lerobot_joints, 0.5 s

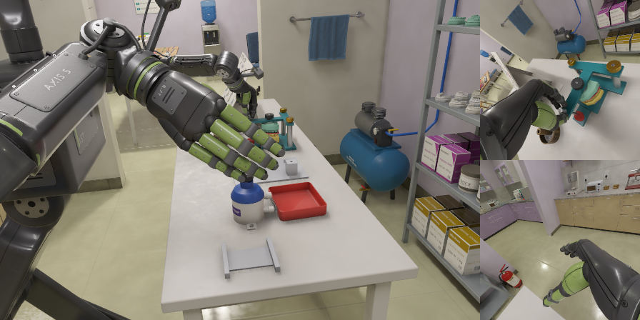R joints 94 80 -62 142 55 -106 141, 418 -344 328, 73 18 -66, 24 -97 0, 96, tips 15 -12 123, 21 106 124, 4 106 125, -13 107 122, -28 104 102. L joints 77 65 -76 100 46 -92 88, 518 430 121, 1 2 -100, -57 -82 -2, 12, tips 15 -32 125, 24 -57 126, 6 -61 125, -10 -41 60, -22 -40 54. Torso joints 435. Base. Camera 355 -784 497, 9 91 -41, 99 -13 -6
{"right_j1.pos": 93.6, "right_j2.pos": 79.6, "right_j3.pos": -62.4, "right_j4.pos": 142.2, "right_j5.pos": 54.6, "right_j6.pos": -105.6, "right_j7.pos": 140.7, "right_grip.pos": 100, "right_thumb_x.pos": 15.0, "right_thumb_y.pos": -12.0, "right_thumb_z.pos": 123.1, "right_index_x.pos": 21.1, "right_index_y.pos": 105.7, "right_index_z.pos": 124.2, "right_middle_x.pos": 4.0, "right_middle_y.pos": 106.4, "right_middle_z.pos": 125.3, "right_ring_x.pos": -12.5, "right_ring_y.pos": 106.7, "right_ring_z.pos": 121.6, "right_little_x.pos": -28.1, "right_little_y.pos": 104.4, "right_little_z.pos": 102.2, "left_j1.pos": 76.5, "left_j2.pos": 64.6, "left_j3.pos": -75.8, "left_j4.pos": 99.9, "left_j5.pos": 46.5, "left_j6.pos": -92.3, "left_j7.pos": 87.8, "left_grip.pos": 13, "left_thumb_x.pos": 15.3, "left_thumb_y.pos": -32.0, "left_thumb_z.pos": 124.7, "left_index_x.pos": 24.3, "left_index_y.pos": -57.5, "left_index_z.pos": 125.8, "left_middle_x.pos": 6.2, "left_middle_y.pos": -61.3, "left_middle_z.pos": 125.1, "left_ring_x.pos": -10.2, "left_ring_y.pos": -41.1, "left_ring_z.pos": 59.7, "left_little_x.pos": -22.0, "left_little_y.pos": -40.3, "left_little_z.pos": 54.0, "t1.pos": 434.9, "forward.pos": 0.0, "left.pos": 0.0, "turn_left.pos": 0.0}

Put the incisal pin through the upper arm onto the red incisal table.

{"right_j1.pos": 93.6, "right_j2.pos": 79.6, "right_j3.pos": -62.4, "right_j4.pos": 142.2, "right_j5.pos": 54.6, "right_j6.pos": -105.6, "right_j7.pos": 140.7, "right_grip.pos": 100, "right_thumb_x.pos": 14.9, "right_thumb_y.pos": -12.0, "right_thumb_z.pos": 123.1, "right_index_x.pos": 21.1, "right_index_y.pos": 105.6, "right_index_z.pos": 124.2, "right_middle_x.pos": 3.9, "right_middle_y.pos": 106.3, "right_middle_z.pos": 125.3, "right_ring_x.pos": -12.6, "right_ring_y.pos": 106.7, "right_ring_z.pos": 121.6, "right_little_x.pos": -28.2, "right_little_y.pos": 104.3, "right_little_z.pos": 102.2, "left_j1.pos": 76.5, "left_j2.pos": 64.6, "left_j3.pos": -75.8, "left_j4.pos": 99.9, "left_j5.pos": 46.5, "left_j6.pos": -92.4, "left_j7.pos": 87.8, "left_grip.pos": 32, "left_thumb_x.pos": 15.3, "left_thumb_y.pos": -23.4, "left_thumb_z.pos": 124.8, "left_index_x.pos": 23.8, "left_index_y.pos": -69.7, "left_index_z.pos": 126.0, "left_middle_x.pos": 6.2, "left_middle_y.pos": -69.3, "left_middle_z.pos": 125.2, "left_ring_x.pos": -10.1, "left_ring_y.pos": -39.5, "left_ring_z.pos": 65.8, "left_little_x.pos": -20.7, "left_little_y.pos": -39.1, "left_little_z.pos": 59.8, "t1.pos": 434.9, "forward.pos": 0.0, "left.pos": -0.1, "turn_left.pos": 0.0}
